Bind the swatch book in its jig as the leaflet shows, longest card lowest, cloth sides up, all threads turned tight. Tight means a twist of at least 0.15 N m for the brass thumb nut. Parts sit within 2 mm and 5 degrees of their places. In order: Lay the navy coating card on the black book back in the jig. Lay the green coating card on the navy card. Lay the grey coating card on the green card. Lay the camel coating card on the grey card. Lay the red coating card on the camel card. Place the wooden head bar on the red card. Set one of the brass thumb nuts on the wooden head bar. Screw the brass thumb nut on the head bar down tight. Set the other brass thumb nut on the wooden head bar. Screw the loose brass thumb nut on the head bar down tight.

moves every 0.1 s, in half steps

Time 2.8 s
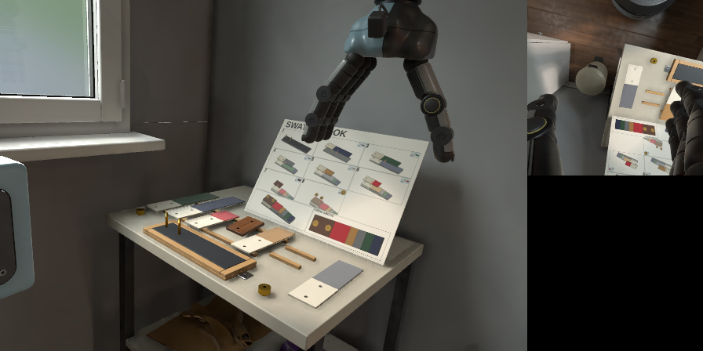C514 R544512379500600500415500553152t500408676i530590678m500590678r470590678e481374310

hold
R494504506t500503500i500497500m500497500r500497500
R485508517t500507500i500493500m500493500r500493500
R471518534500502500500t500510500i500490500m500490500r500490500
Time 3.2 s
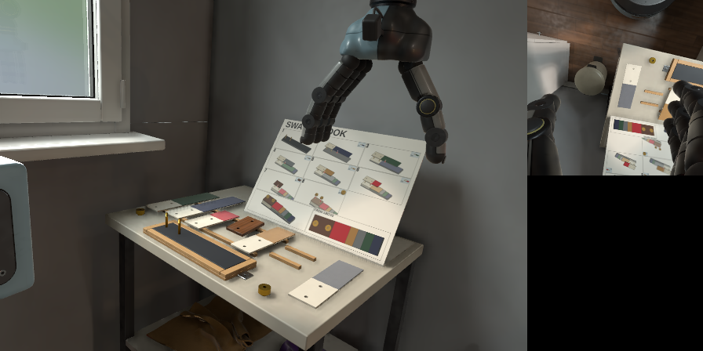C514 R542513381500600500415500553149t500412677i530585679m500585679r470585679e481374311

R457524549t500511500i500489500m500489500r500489500
R445532563500502500500t500509499i500490499m500490499r500490499
R437536572500502500500t500508499i500489499m500489499r500489499
R432540576500504500500t500506499i500489499m500489499r500489499
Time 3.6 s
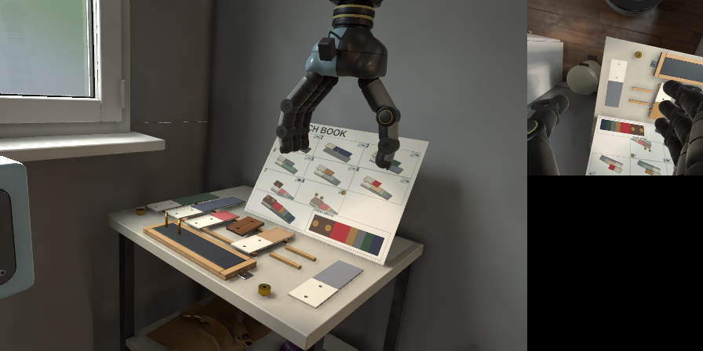C514 R531520393500600500416500555125t500423676i530571678m500571678r470571678e482376318

R430542580t500506500i500489500m500489500r500489500
R430542580500504500500t500507500i500489500m500489500r500489500
R430542580t500508500i500489500m500489500r500489500
R430540580502502501500t500509500i500489500m500489500r500489500
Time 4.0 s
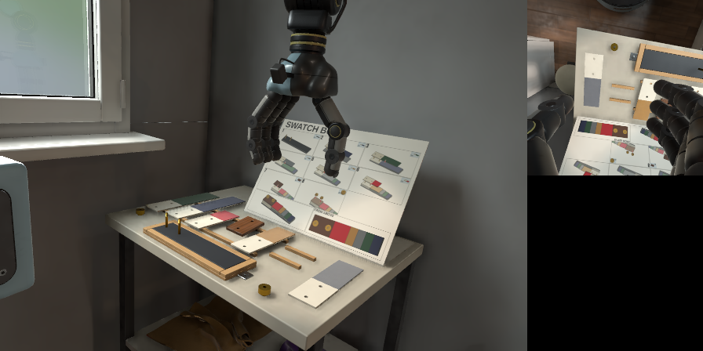C514 R517529409500600499418501557105t500430676i530558678m500558678r470558678e482380331

R431540578502502501500t500510499i500488500m500488500r500488500
R431540578503504499500t500510500i500488501m500488501r500488501
R431542578t500510500i500488500m500488500r500488500
R430540580500504500500t500510500i500488500m500488500r500488500
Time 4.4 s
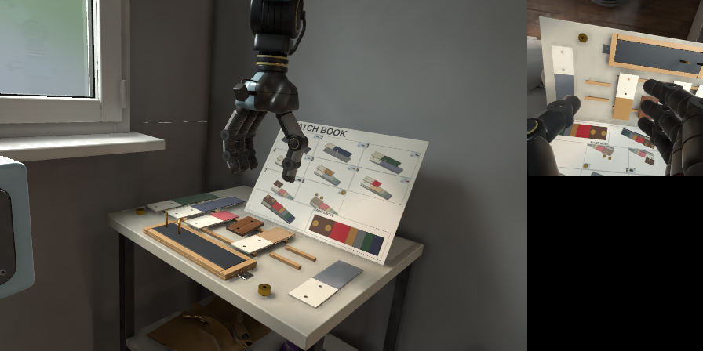C514 R503537425500600500419500559081t500441676i530545678m500545678r470545678e481386344

R430540580t500511500i500488500m500488500r500488500
R430542580500502500500t500510500i500495500m500495500r500495500
R430542577503502499500t500511500i500495500m500495500r500495500
R431540578503504499500t500511500
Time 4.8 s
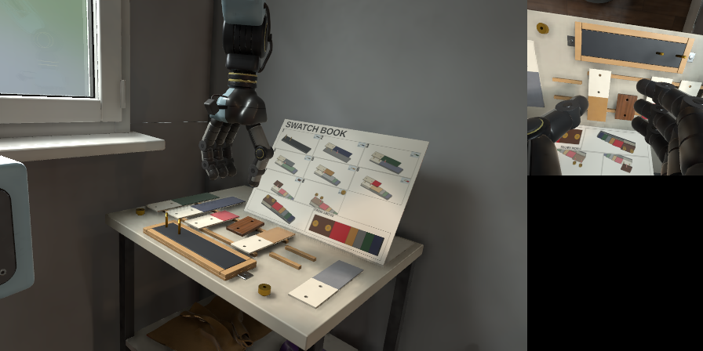C514 R489545441500600499420500560061t500452676i530536678m500536678r470536678e478394359

R431540578t500512500
R430542580502504501500t500503500i500497500m500497500r500497500
R431542578t500511498i500493499m500493499r500493499
R431540578500504500500t500502500i500499500m500499500r500499500
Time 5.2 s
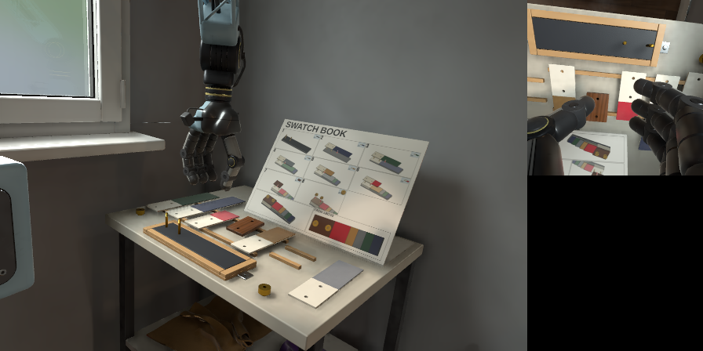C514 R477553455500600500422500562050t500459676i530533678m500533678r470533678e473403372

R431540578t500502500
R431544578503502499500t500501501i500504501m500504501r500504501
R432546576503502499500
R443548566503504499500t500501500
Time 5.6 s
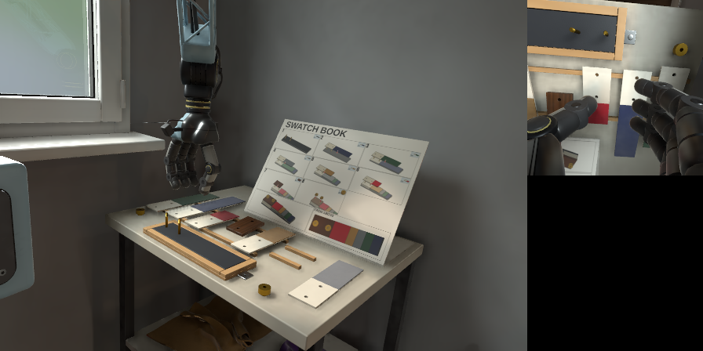C514 R461562472500600499423500564048t500463676i530534678m500534678r470534678e465414385

R455554553
R476552530
R488544512
R498526503
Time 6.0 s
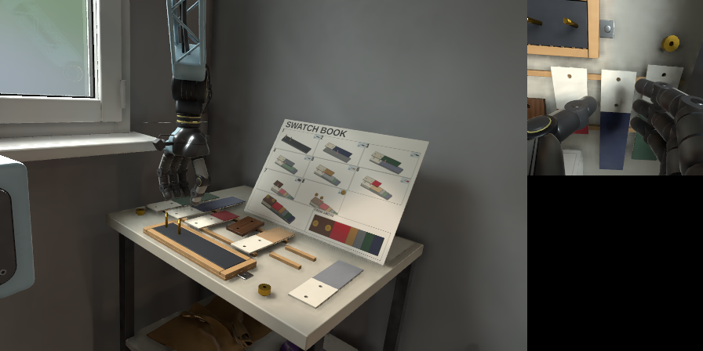C514 R456572478500600500424500565048t500463676i530535679m500535679r470535679e461424393

R500512500
hold
hold
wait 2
R500504500500502500500
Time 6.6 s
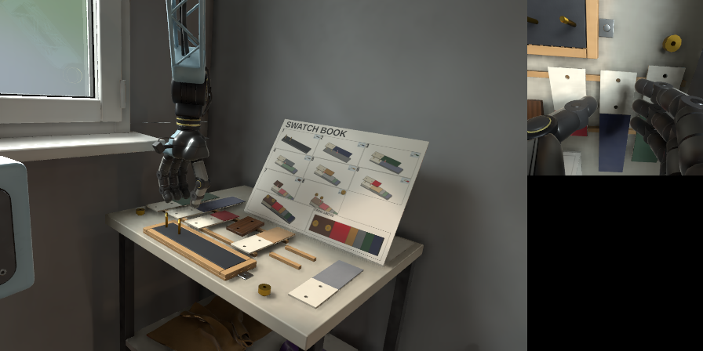C514 R456573478500600500424500565048t500463676i530535679m500535679r470535679e461425394

R501508503
R500510504497502501500
R500510504497502501500
R500510504498502499500
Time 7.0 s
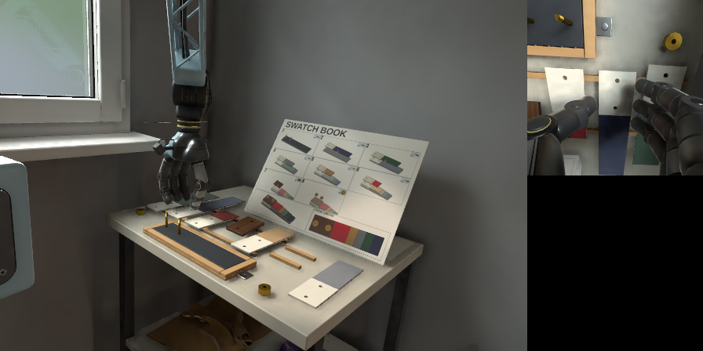C514 R456575479500600499425501566048t500463676i530535679m500535679r470535679e461427395

R500510504
R501508503500502500500
R502510501500502500500
R503510499
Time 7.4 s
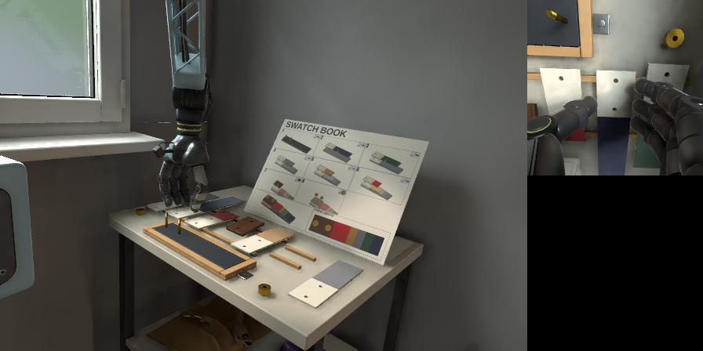C514 R457576479500600499426501567048t500463676i530535679m500535679r470535679e461428396

R500510500
R500510500
R501510498
R499510497
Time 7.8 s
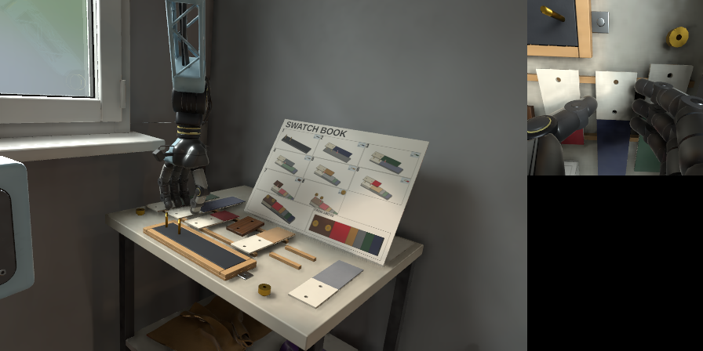C514 R457579479500600499426501567048t500463676i530535679m500535679r470535679e461430397

R500508500
R500504500
R500500500m500500499r500500499
hold
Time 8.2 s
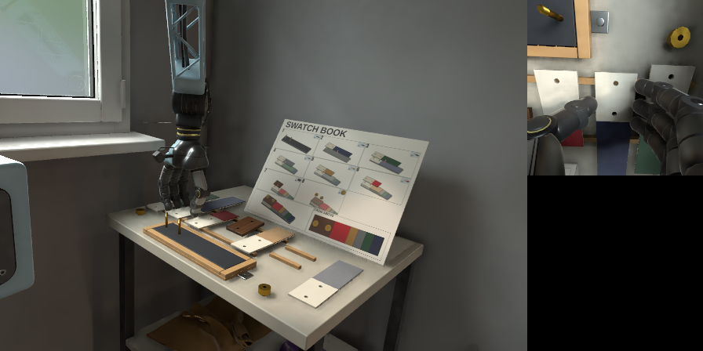C514 R456579479500600499426501567048t500463676i530534678m500535678r470535678e461430397

Ri500500499
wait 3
Rt500501500
R500498500t500504500i500496500m500496500r500496500
Rt500505500
Rt500505500
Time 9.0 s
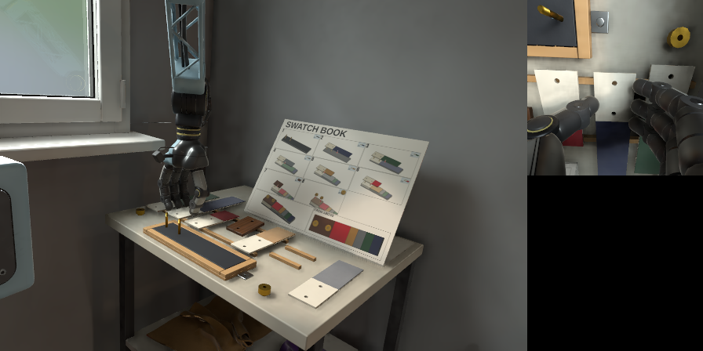C514 R456579479500600499426501567043t500466676i530532677m500532678r470532678e461430397

Rt500505500i500496500m500496500r500496500
Rt500505500m500496500r500496500
Rt500505500i500496500
R501500498t500505500m500496500r500496500
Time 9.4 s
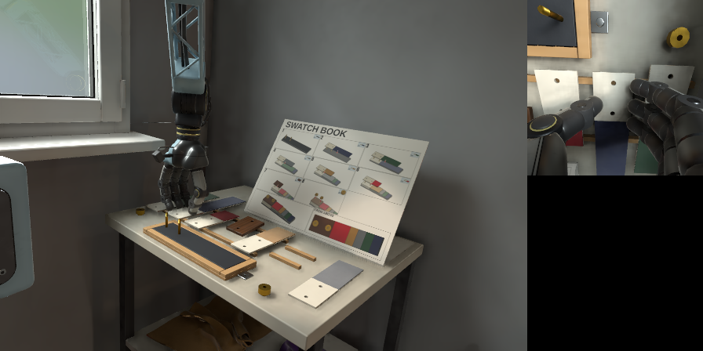C514 R456579479500600499426501567034t500471676i530527677m500528678r470529678e461430397

Rt500501500i500496500m500496500r500496500
Rt500499500i500501501m500501501
Rm500501500r500496500
Rt500501499i500501500m500500501r500501500
Rt500508498i500496499m500496499r500497499
Rt500516495i500492498m500492498r500494498
Rt500521493i500490497m500489496r500490497
